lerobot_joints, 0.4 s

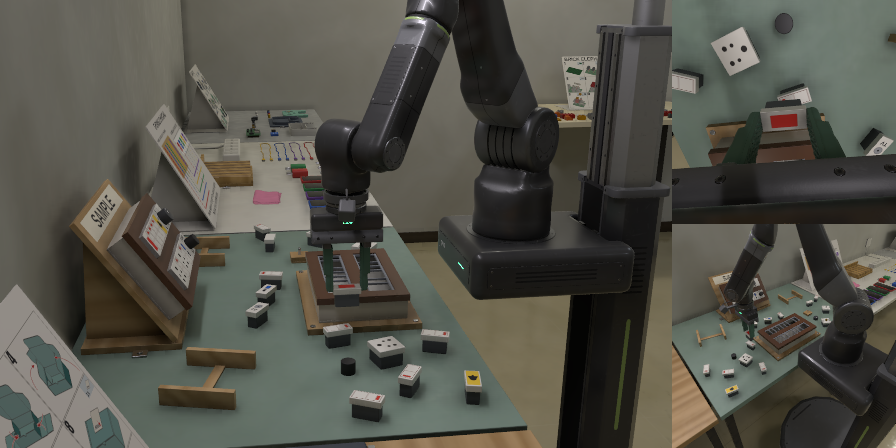R joints -39 40 107 1 33 -50, 403 197 114, -1 1 -100, 100 -3 -1, 44. Torso joints 506. Base. Camera 552 1292 544, -11 -95 -29, -99 12 -1
{"j1.pos": -39.1, "j2.pos": 39.9, "j3.pos": 107.3, "j4.pos": 0.8, "j5.pos": 32.7, "j6.pos": -50.0, "grip.pos": 40, "t1.pos": 506.3, "forward.pos": 0.0, "left.pos": 0.0, "turn_left.pos": 0.0}

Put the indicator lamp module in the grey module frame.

{"j1.pos": -27.0, "j2.pos": 38.1, "j3.pos": 114.5, "j4.pos": 0.2, "j5.pos": 27.3, "j6.pos": -62.8, "grip.pos": 31, "t1.pos": 506.3, "forward.pos": -0.2, "left.pos": -0.1, "turn_left.pos": 0.0}
